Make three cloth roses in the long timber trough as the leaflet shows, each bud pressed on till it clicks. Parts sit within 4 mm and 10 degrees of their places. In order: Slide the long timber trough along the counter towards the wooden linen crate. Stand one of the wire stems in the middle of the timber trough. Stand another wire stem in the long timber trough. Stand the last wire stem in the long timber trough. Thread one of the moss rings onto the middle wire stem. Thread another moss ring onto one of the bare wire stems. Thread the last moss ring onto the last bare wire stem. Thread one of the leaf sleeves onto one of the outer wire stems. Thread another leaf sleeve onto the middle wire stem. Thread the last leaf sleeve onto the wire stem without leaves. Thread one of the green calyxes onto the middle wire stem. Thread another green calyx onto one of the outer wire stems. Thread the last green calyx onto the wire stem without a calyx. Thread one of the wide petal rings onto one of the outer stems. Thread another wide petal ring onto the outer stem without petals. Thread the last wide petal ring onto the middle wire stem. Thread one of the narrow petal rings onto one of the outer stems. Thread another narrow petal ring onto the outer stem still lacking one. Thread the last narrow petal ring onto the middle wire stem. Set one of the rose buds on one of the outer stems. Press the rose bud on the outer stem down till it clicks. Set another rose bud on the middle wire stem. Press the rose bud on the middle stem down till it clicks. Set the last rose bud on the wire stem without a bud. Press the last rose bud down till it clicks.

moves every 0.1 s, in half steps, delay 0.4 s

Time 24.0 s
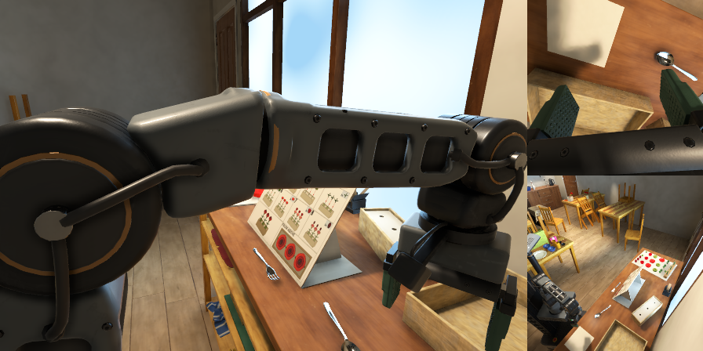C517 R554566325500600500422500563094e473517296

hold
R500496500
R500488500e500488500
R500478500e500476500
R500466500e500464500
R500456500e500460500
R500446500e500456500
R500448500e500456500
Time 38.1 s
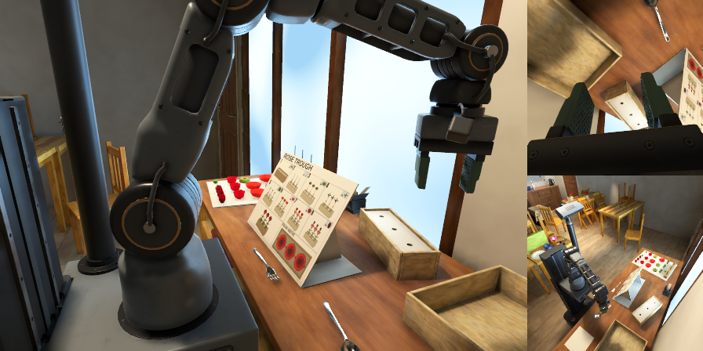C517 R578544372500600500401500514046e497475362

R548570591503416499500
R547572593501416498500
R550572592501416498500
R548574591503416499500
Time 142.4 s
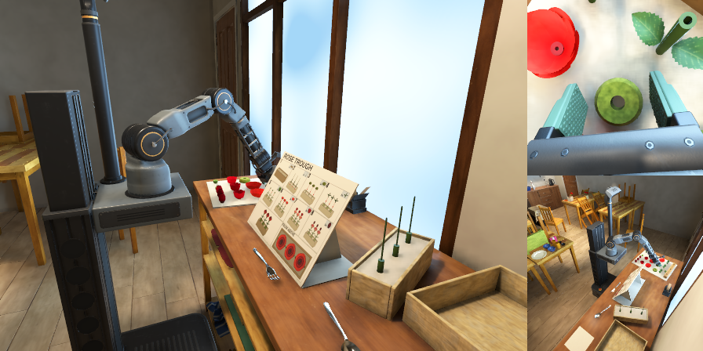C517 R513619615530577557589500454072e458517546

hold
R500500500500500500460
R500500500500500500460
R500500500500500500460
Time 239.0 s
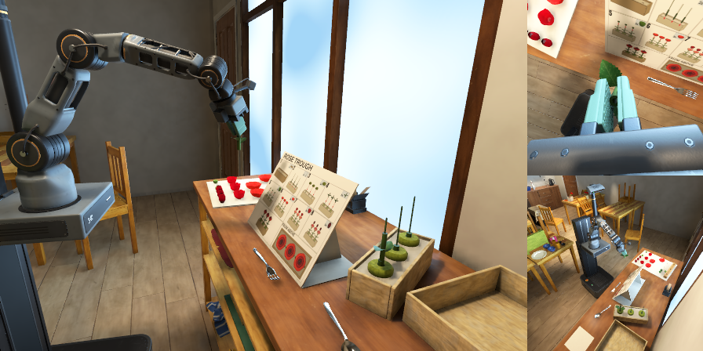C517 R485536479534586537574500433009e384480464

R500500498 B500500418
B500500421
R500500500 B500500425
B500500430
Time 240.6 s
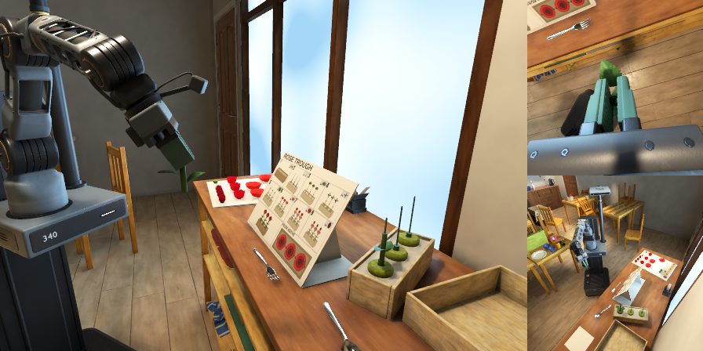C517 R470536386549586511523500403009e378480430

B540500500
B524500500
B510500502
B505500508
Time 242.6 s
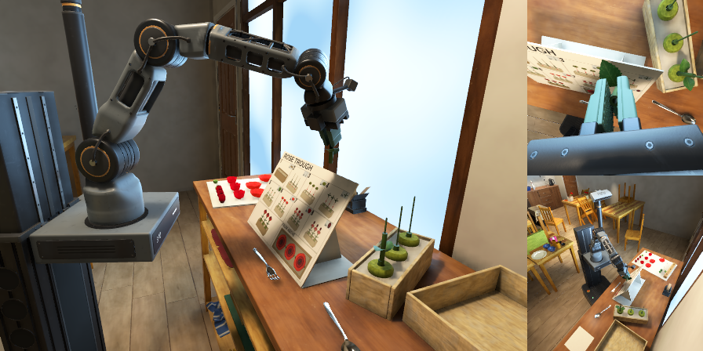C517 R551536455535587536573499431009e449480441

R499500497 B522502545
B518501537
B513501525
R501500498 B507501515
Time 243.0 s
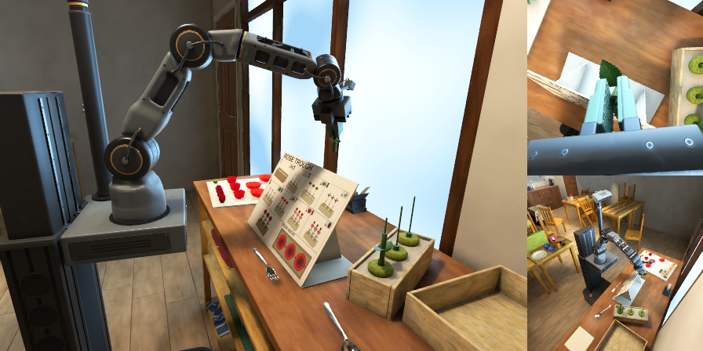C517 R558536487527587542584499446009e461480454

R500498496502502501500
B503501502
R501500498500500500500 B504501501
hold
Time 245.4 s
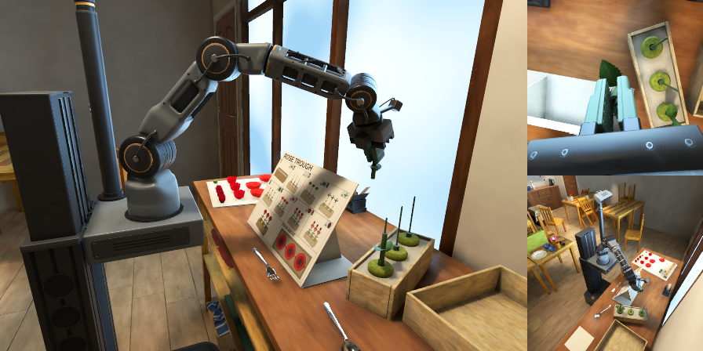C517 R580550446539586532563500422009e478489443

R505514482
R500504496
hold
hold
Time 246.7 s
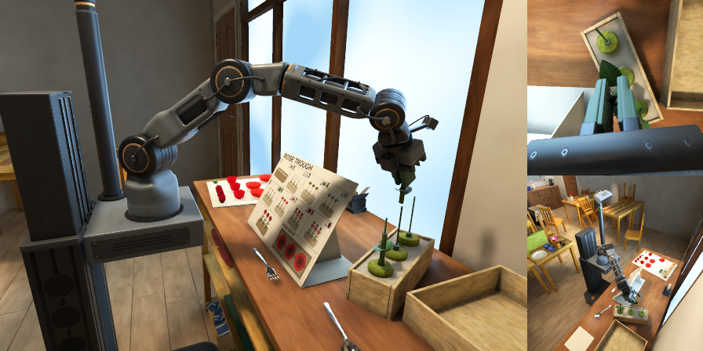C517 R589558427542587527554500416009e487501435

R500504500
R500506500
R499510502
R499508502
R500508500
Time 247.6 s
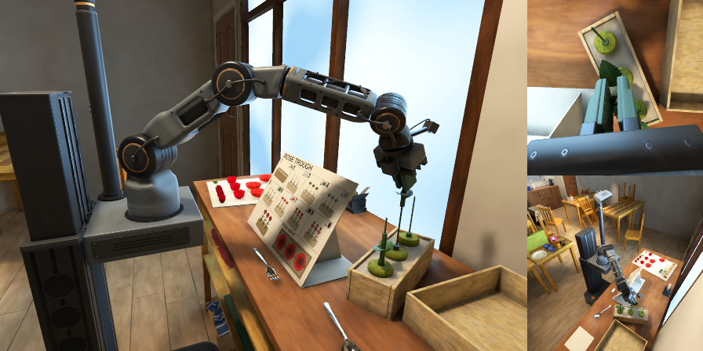C517 R589560427542587527554500416009e487501435

R500520500
R498540499
R500554500
R500558500
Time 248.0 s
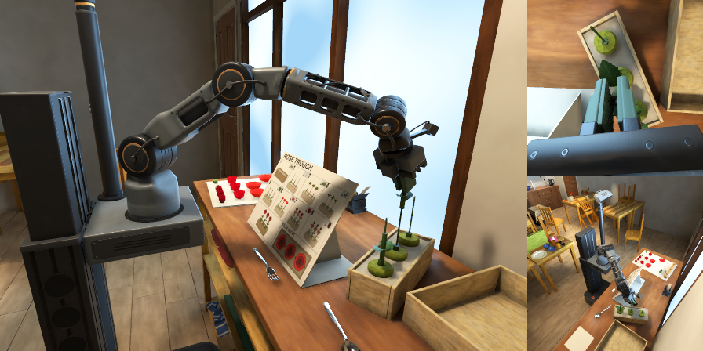C517 R589561427542587527554500416009e487501435

R500560500
R500558500
R498556499
R498550499
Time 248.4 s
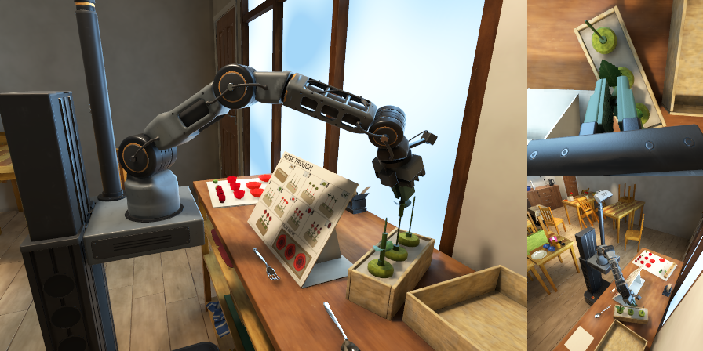C517 R589569427542587527554500416009e489504435

R500538500
R500528500500500500519
R500516500
hold
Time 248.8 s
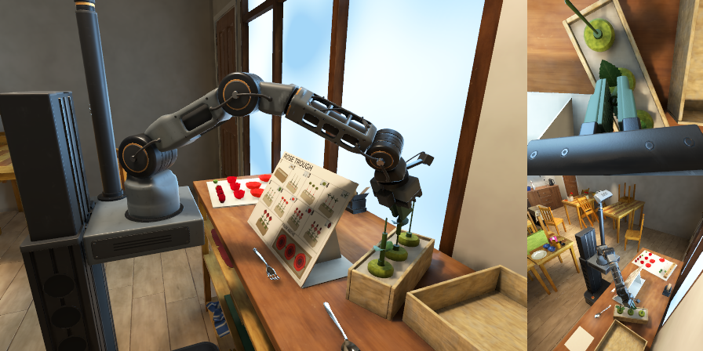C517 R589581427542587527554500416009e491508434

hold
hold
hold
hold
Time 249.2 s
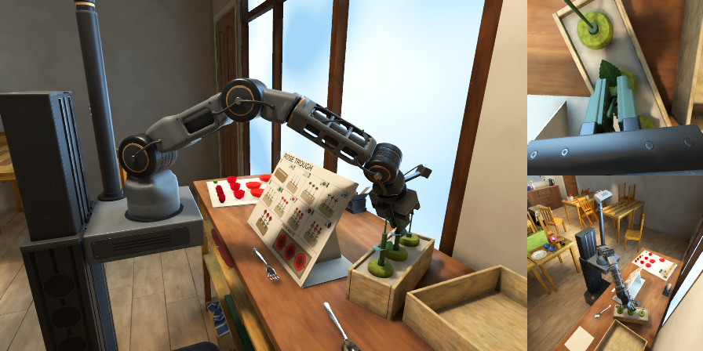C517 R589586427542587527554500416014e492510434

hold
R486482492
R474462484
R464444478
R462438482
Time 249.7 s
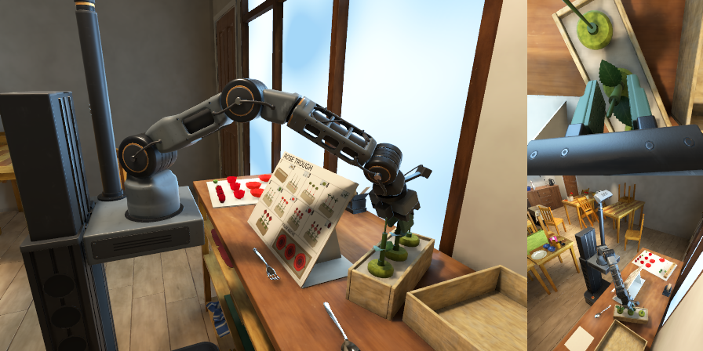C517 R589586427542587527554500416028e492510434

R464424495499496502500
R467412514499494502500
R470412548500490500500
R470424582500488500500
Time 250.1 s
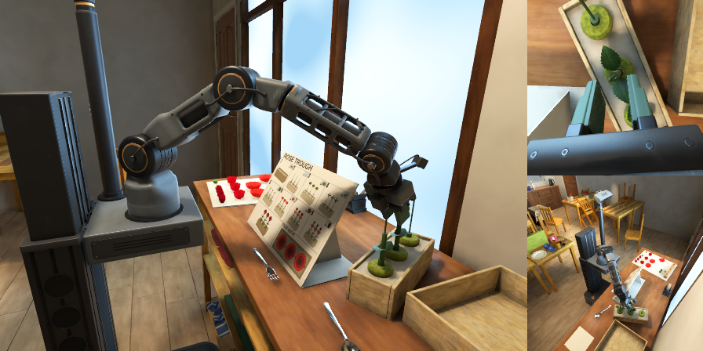C517 R583576423542586527554500416028e486500433

R469448610500486500500
R464470623499486502500
R461488629501486503500
R460496630502488501500
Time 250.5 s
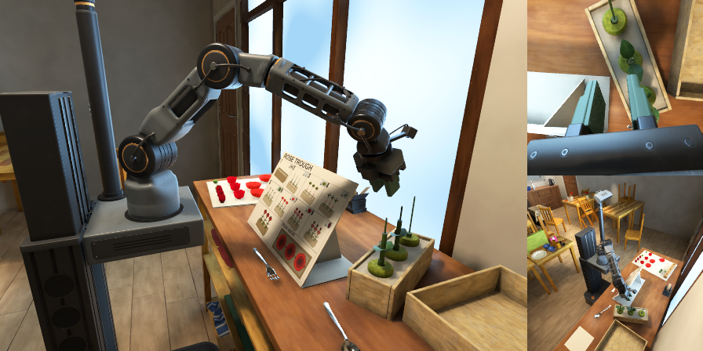C517 R576559432541587529559500419028e477489438

R460500630500488500500
R460498630500488500500
R461500629500486500500
R461500629502486501500
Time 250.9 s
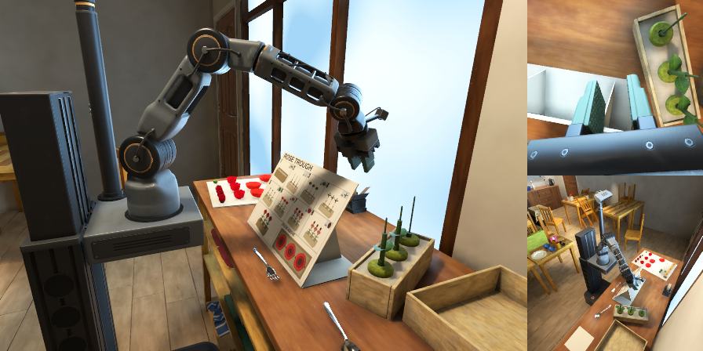C517 R569555459537587533566500425028e470481448

R463500630502488501500
R463500630502488501500
R461502629500488500500
R461504629500488500500
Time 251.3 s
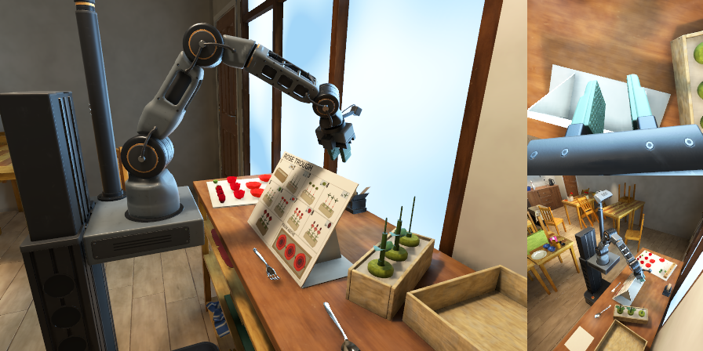C517 R560554486534587536573500432028e465478457

R462512627500488500500
R463522625502486501500
R464536623502486501500
R464550619500486500500
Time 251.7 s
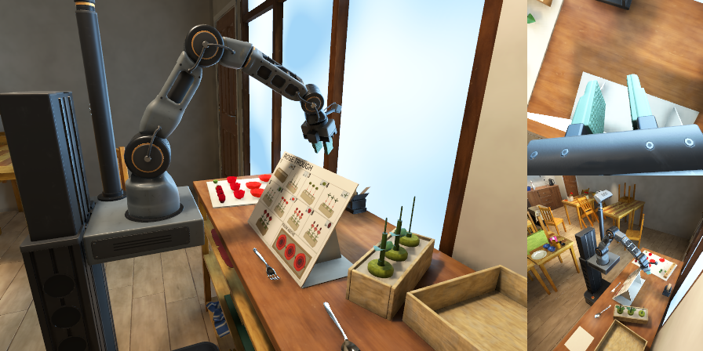C517 R552555513531587539578500438028e463478466

R468566612500486500500
R470578604503486499500
R472588596503488499500
R474596591500488500500
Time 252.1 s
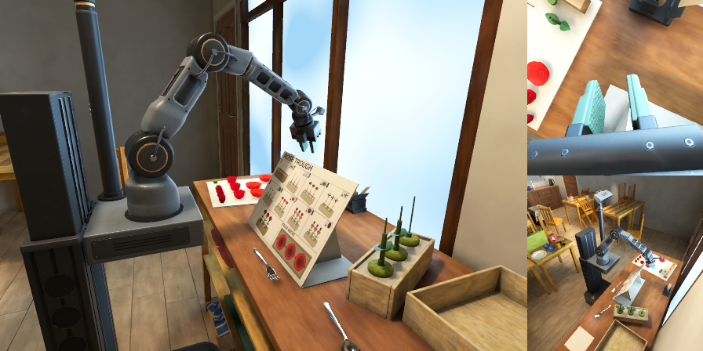C517 R544562539527587541584500446028e465483477

R476598587500488500500
R478598584502488501500
R485586576503490499500
R491572568501492498500
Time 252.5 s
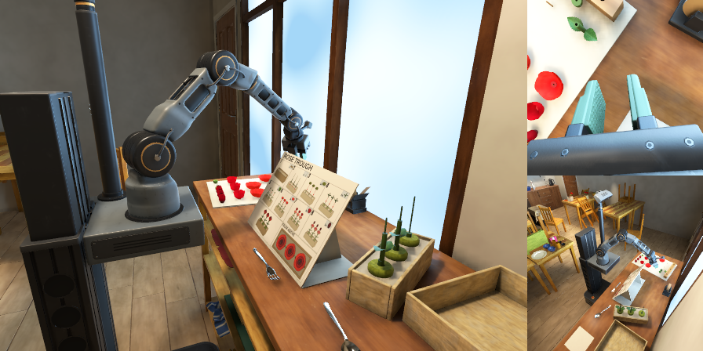C517 R537580560523587544589500454028e470493490

R499550556
R504532543500498500500
R506514523
hold
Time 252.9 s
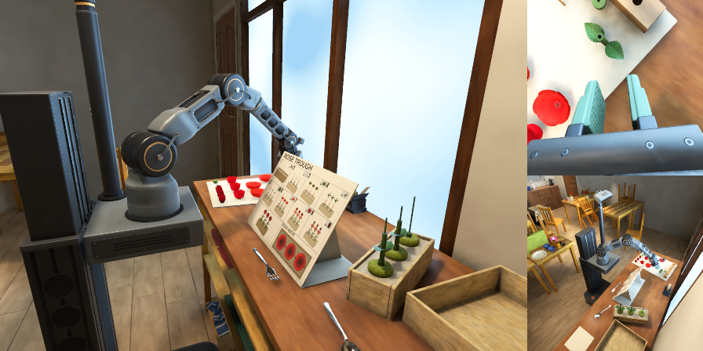C517 R533598576520587545592500460028e473509502

R503500499
hold
R504502502
R507508513
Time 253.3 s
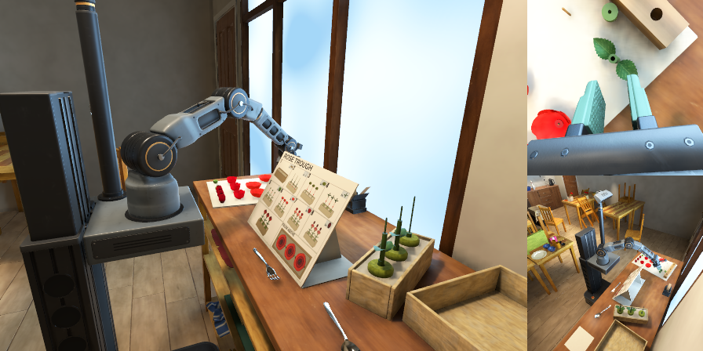C517 R534602582519587545592500461028e474515505

R513518527
R515526535
R517530536
R514530530
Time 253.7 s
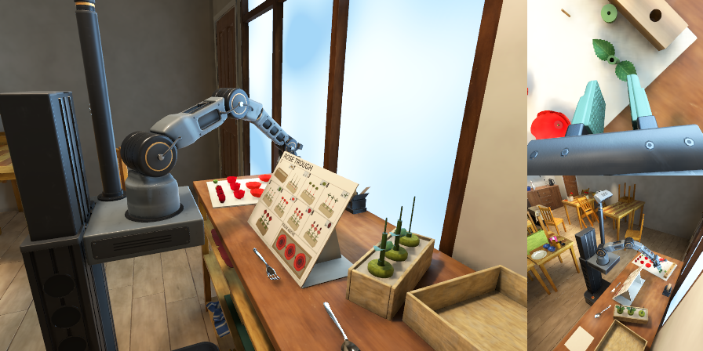C517 R534603583519587546592500461028e475517506

R508528523
R503516511
hold
hold
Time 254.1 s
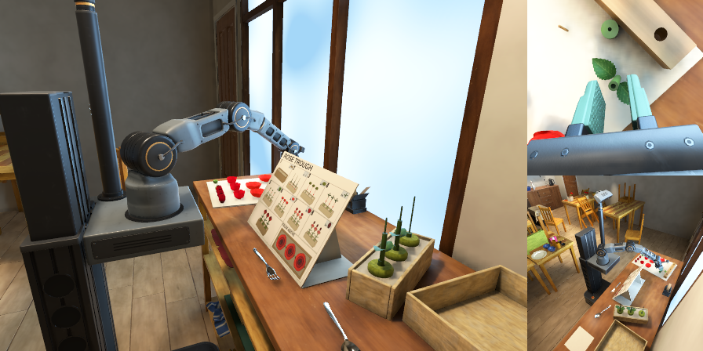C517 R538609590519587545592500461028e476530509

R500500500503500499472
hold
R500500500500500500500
hold
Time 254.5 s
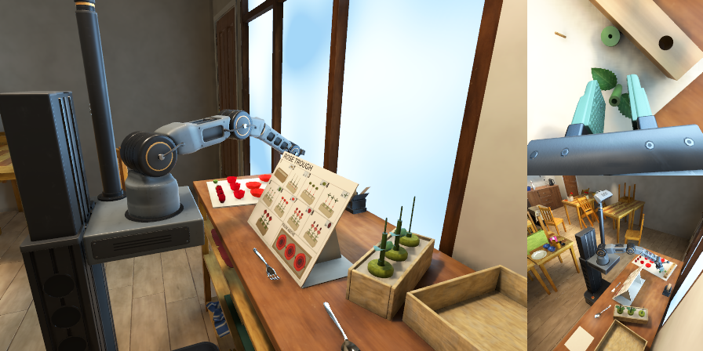C517 R538611591519587546592500461028e477533510

R500500500
hold
hold
hold
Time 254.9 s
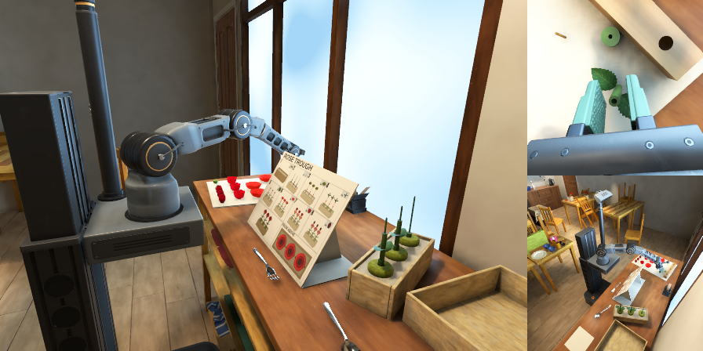C517 R538611591519587546592500461018e477533510

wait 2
R500476500
R501452498
R506434485500502500500
R512436465500506500500
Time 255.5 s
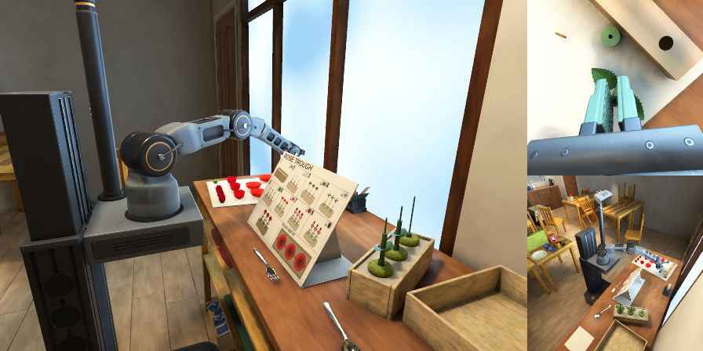C517 R538611591519587546592500461010e477533510

R526440434500512500500
R537448404499518502500
R546456384499522502500
R548462376500524500500
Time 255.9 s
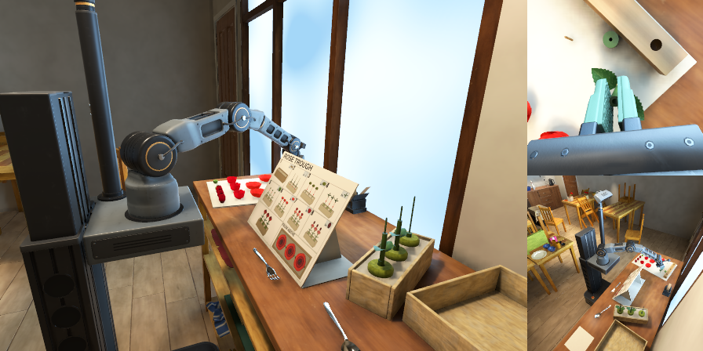C517 R539599588520586546591500459010e476523507

R550466372498526499500
R551466371497526501500
R550464372499524502500
R549464374500524500500
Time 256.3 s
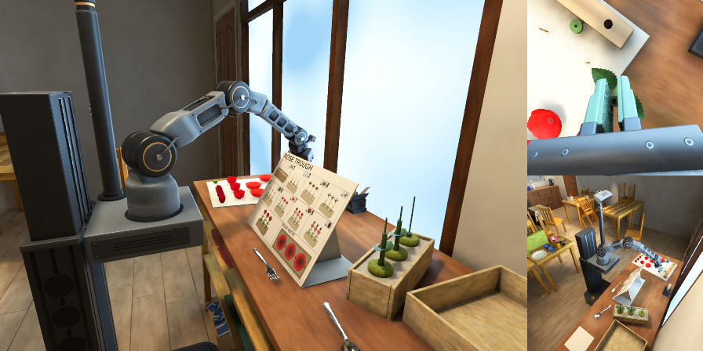C517 R548590567527586543585500447010e477507496

R550464372500526500500
R552466373498526499500
R552466373497526501500
R549466374499524502500
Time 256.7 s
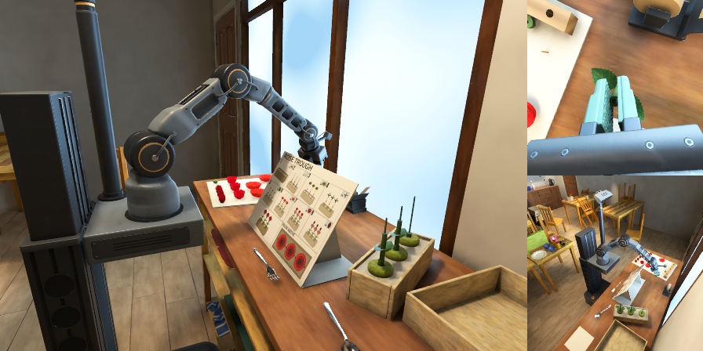C517 R559582540534586537574500433010e478497483

R550464372500524500500
R550464372500524500500
R552464373498526499500
R551464375498526499500
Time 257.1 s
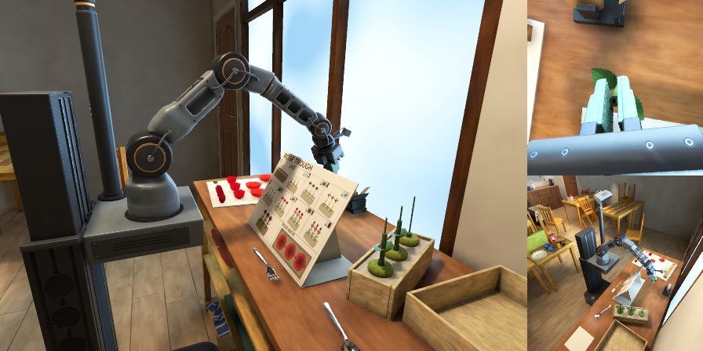C517 R569575514540587530560500420010e478492472

R551464375500526500500
R549466374500524500500
R549466374500524500500
R550464377498524499500
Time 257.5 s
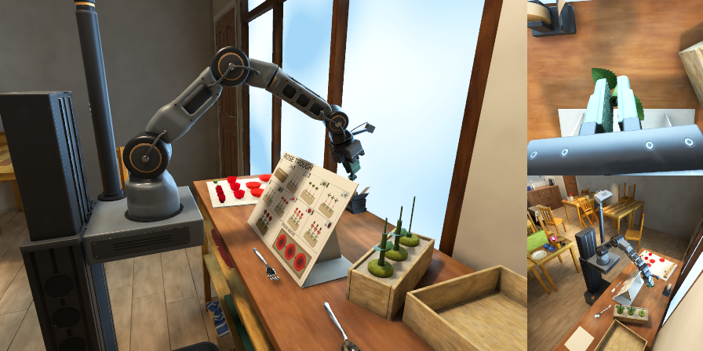C517 R580567487545587523545500411010e480490462

R549470388498522499500
R549476404500520500500
R546486431500514500500
R539494457498510499500
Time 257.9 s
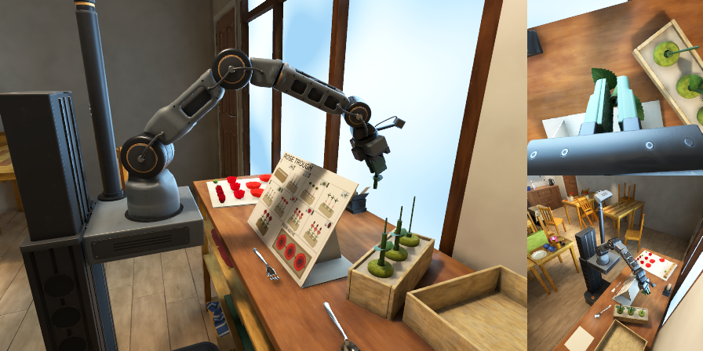C517 R590560461548587515529500404010e484494453

R521500482
hold
hold
hold
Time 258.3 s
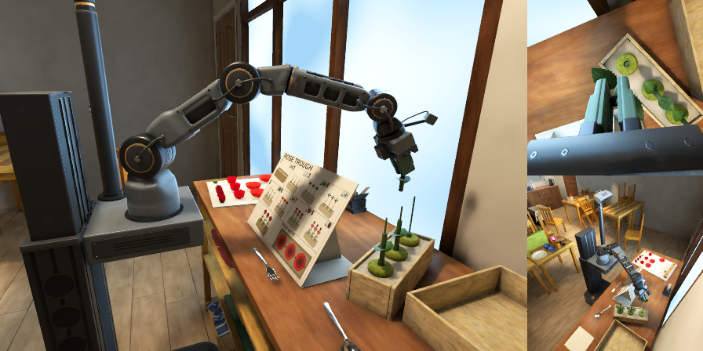C517 R599556445549587509518500402010e490502447

R515500501
R530500500
R532506499
R523510499
